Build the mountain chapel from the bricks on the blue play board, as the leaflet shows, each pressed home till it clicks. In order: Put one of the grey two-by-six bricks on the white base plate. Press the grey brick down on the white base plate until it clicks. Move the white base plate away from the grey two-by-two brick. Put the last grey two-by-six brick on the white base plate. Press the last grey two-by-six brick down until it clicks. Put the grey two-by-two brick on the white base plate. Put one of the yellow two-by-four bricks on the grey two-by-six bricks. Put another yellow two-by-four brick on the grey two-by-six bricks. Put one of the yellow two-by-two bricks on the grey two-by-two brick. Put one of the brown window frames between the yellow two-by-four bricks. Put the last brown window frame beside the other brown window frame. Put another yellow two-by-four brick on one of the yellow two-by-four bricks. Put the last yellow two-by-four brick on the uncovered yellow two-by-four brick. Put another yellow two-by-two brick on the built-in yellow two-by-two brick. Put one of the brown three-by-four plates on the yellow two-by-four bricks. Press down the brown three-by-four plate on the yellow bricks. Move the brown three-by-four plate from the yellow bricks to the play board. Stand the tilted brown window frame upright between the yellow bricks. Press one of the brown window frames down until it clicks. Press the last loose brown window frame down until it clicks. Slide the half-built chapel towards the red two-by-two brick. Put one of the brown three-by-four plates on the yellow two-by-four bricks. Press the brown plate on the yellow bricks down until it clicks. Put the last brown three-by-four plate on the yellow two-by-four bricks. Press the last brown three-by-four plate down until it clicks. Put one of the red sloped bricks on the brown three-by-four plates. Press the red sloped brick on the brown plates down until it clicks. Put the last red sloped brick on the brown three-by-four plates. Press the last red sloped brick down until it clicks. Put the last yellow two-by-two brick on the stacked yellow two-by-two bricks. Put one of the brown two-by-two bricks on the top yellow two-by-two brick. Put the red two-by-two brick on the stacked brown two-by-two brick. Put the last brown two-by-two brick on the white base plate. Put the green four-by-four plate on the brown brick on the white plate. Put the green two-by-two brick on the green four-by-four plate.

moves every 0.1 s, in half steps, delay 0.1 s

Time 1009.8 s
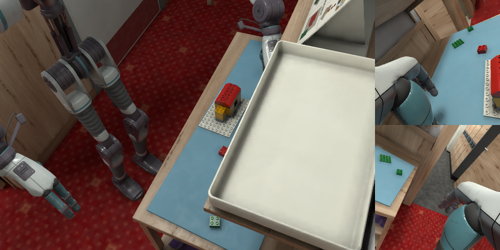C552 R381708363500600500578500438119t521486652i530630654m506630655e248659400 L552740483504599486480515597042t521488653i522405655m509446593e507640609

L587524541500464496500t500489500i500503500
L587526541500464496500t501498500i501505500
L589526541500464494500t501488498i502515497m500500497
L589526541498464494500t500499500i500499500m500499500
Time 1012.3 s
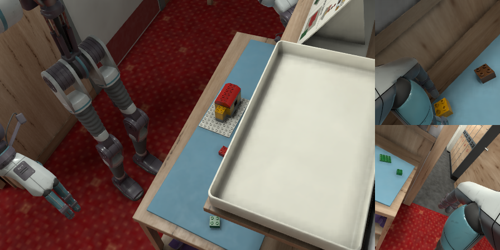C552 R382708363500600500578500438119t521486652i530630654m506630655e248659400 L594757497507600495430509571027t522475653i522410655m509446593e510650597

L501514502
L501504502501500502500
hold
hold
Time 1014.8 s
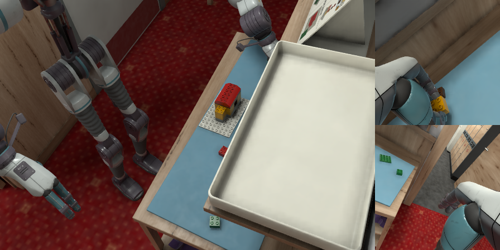C552 R382708363500600500578500438119t521486652i530630654m506630655e248659400 L555744481506600496422507562012t521464653i523419654m509446582e506651606

L406468464504494505500e507506482
L409464465502492506500m500498498e508506477
L411458464502492504500
L407460465503494503500
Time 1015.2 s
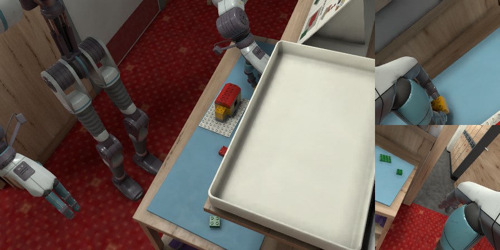C552 R381708363500600500578500438119t521486652i530630654m506630655e248659400 L535736474503600498418504558012t521464653i523419654m509445579e507652602

L406464464503494503500
L408468463503494501500e514518451
L406488464503492501500e513526443
L409510465501492502500e507540439
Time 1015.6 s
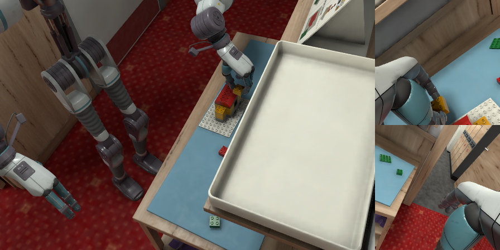C552 R381708363500600500578500438119t521486652i530630654m506630655e248659400 L512727465503600498415503553013t521464653i523419654m509444578e509657592

L432540472501494502500e498546449
L458562483503496501500e493544464
L480558493e491532480
L493542499e492520492
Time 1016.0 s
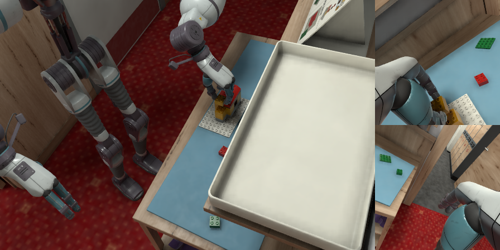C552 R381708363500600500578500438119t521486652i530630654m506630655e248659400 L500736460502600499413502549013t521464653i523419654m509444578e508666584

L497522499e497510497
L498508501500498500500
hold
hold
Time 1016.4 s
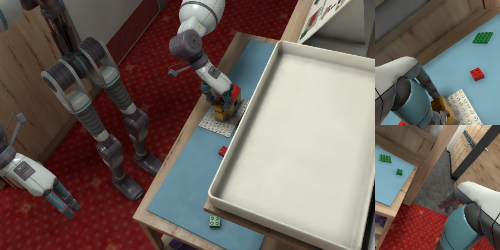C552 R381708363500600500578500438119t521486652i530630654m506630655e248659400 L499740460502600499413502548013t521464653i523419654m509444578e508668583

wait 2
L501500502
hold
L501500502
hold
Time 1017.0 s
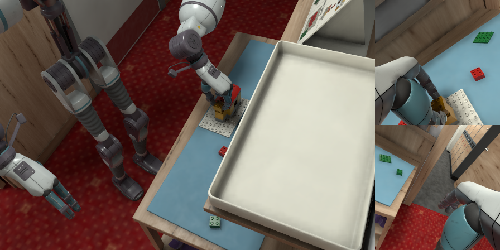C552 R381708363500600500578500438119t521486652i530630654m506630655e248659400 L499740460502600499412502548013t521464653i523419654m509444578e508668583

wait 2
L501504502
L502508504499498498500
L502510504t503482495
L502510504499498498500
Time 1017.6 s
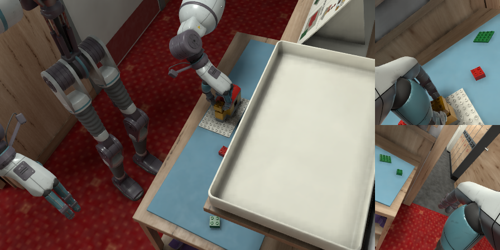C552 R381708363500600500578500438119t521486652i530630654m506630655e248659400 L499741461503600499412503547013t521464653i523419654m509444578e507668584

L502510504
L501508502
L503506501
L500506500
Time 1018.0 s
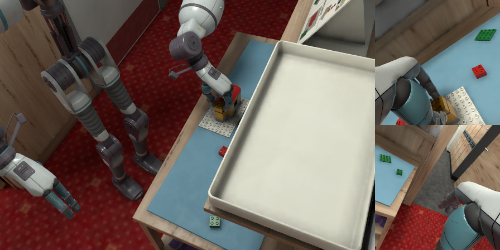C552 R381708363500600500578500438119t521486652i530630654m506630655e248659400 L500743461503600499412503547013t522465653i523419654m509444578e507669584

hold
L500502500
L500502500
hold
hold
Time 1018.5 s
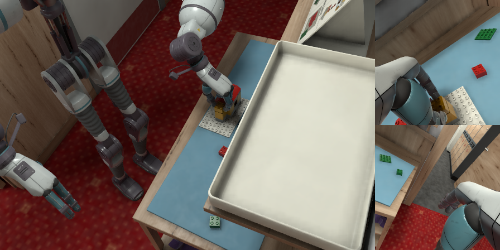C552 R381708363500600500578500438119t521486652i530630654m506630655e248659400 L500744461503600499412503547013t522465653i523419654m509444578e507669584

L500510500
L500516500499500503500
L500520500
L501522502
hold
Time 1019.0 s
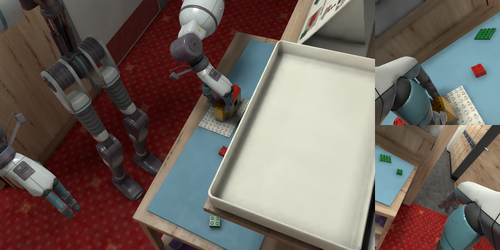C552 R381708363500600500578500438119t521486652i530630654m506630655e248659400 L500745461502600498412503547013t521464653i523419654m509444578e506670585

hold
L500516500
L500510500
L500506500
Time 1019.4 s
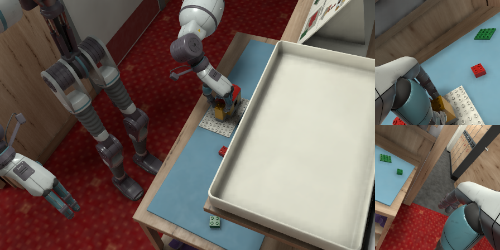C552 R381709363500600500578500438119t521486652i530630654m506630655e248659400 L500745461502600498412503547013t521464653i523419654m509444578e506670585

L500504500
hold
L500504500
hold
hold
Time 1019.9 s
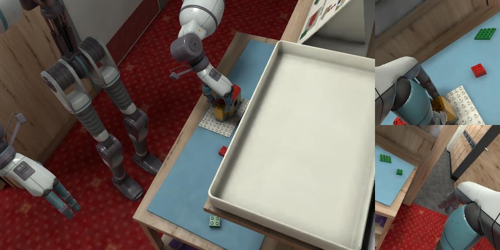C552 R381708363500600500578500438119t521486652i530630654m506630655e248659400 L500745461502600498412503547013t521464653i523419654m509444578e506670585

L500502500t501491498i501509498
L500498500t499500500i500501500
L500496500t500501500i500499500
L500496500
L500492500t500500499i500499500e504490498
L500488500t500501500
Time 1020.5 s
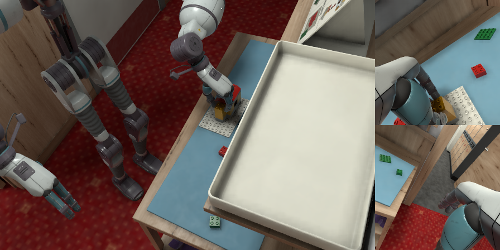C552 R381708363500600500578500438119t521486652i530630654m506630655e248659400 L500744461502600498412503547016t521467653i523417655m509444578e507669585

L501474502t500505500i499495500m500500501
L505462502t500508500i499493500m500501506
L530450505499504498500m500500507
L554452510498508496500m500500507
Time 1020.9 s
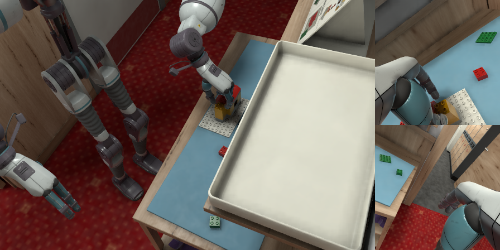C552 R381708363500600500578500438119t521486652i530630654m506630655e248659400 L500739462502600498412503547022t521471653i522412655m509445580e507667585

L578476515498512496500m500500507e506456541
L594504517498514494500m500501506e500462541
L600526516498516494500m499501505e495474539
L601532518496516495500e493482535
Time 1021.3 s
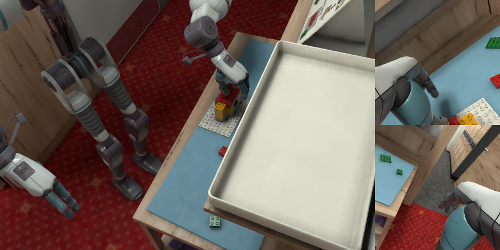C552 R381708363500600500578500438119t521486652i530630654m506630655e248659400 L516733464505600497416506554027t521475653i522409655m509445590e508659593

L598538521496514495500m500500502e495488530
L599534523497514493500e495488524
L601530523497514493500e495488519
L600530525495514493500e497490514
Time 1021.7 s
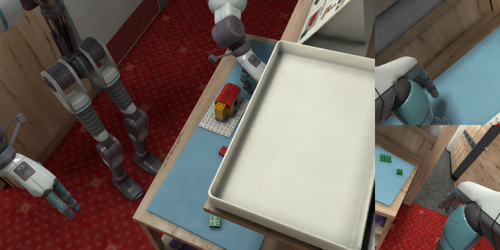C552 R381708363500600500578500438119t521486652i530630654m506630655e248659400 L537740468509599495423510563027t521475653i522409655m509446593e508655599

L597536529497514493500e499494509
L599530528497514493500
L596526527497514493500
L587530526498512494500
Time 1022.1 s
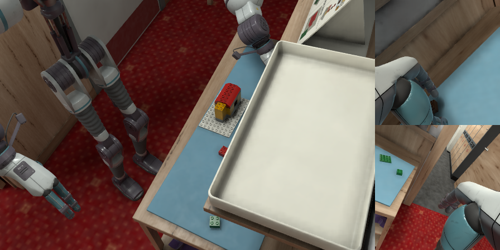C552 R381708363500600500578500438119t521486652i530630654m506630655e248659400 L559746473513599492431515571027t521475653i522409655m509446593e508653600

L570526522498510494500
L554518514498508496500
L527512508
L510504502499500498500
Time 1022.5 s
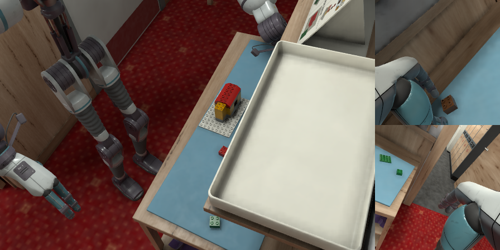C552 R382708363500600500578500438119t521486652i530630654m506630655e248659400 L575751478516598490438518576027t521475653i522409655m509446593e509652598

hold
hold
L497514488503500503500
L498526475506500508500
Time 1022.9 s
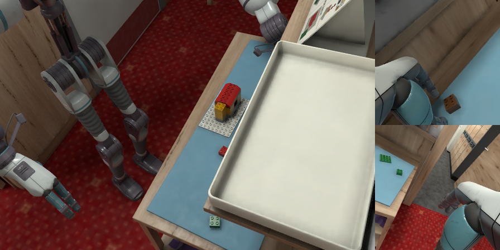C552 R381708363500600500578500438119t521486652i530630654m506630655e248659400 L576752478516598490437518576027t521475653i522409655m509446593e509653598

L503530466508500514500e523490440
L507524465511500515500
L505522476511500515500
L500524494508500514500
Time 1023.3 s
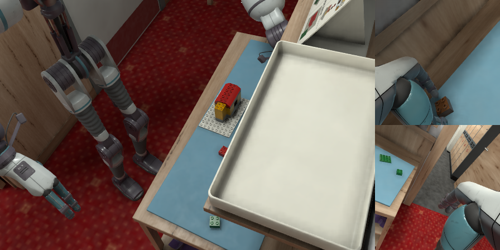C552 R382708363500600500578500438119t521486652i530630654m506630655e248659400 L576757472508600495436509577027t521475653i522409655m509446593e513651587

L501512502
hold
L501502502
hold
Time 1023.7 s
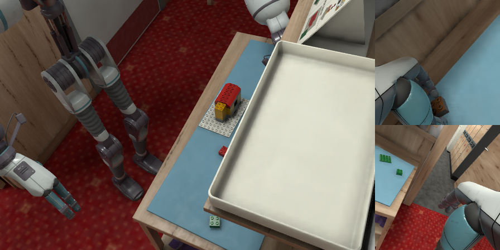C552 R381708363500600500578500438119t521486652i530630654m506630655e248659400 L576760472502600498436502577027t521475653i522409655m509446593e514650582

Li500502500
Lt500496501i500505500
hold
Lt500496500i500505500
